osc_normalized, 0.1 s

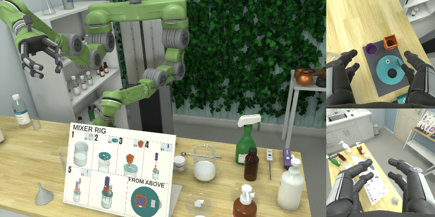R 764 -150 518, 57 58 -57, 71 -70 0, 35, tips 18 -26 147, 18 25 147, -18 26 147, -18 -26 147. L 471 -162 84, -30 -46 -84, -82 58 -2, 107, tips 18 62 147, 18 -62 147, -18 -61 147, -18 62 147. Base. Camera 1507 266 769, -88 -10 -47, -8 99 -7

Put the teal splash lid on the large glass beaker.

[0.000, 0.000, 0.000, 0.000, 0.000, 0.000, 0.44, 0.000, 0.000, 0.000, 0.000, 0.000, 0.000, 0.000, 0.000, 0.000, 0.000, 0.000, 0.000, -0.019, 0.049, -0.013, 0.140, -0.110, -0.044, -0.71, 0.000, 0.000, 0.000, 0.000, 0.000, 0.000, 0.000, 0.000, 0.000, 0.000, 0.000, 0.000, 0.000, 0.000, 0.000]
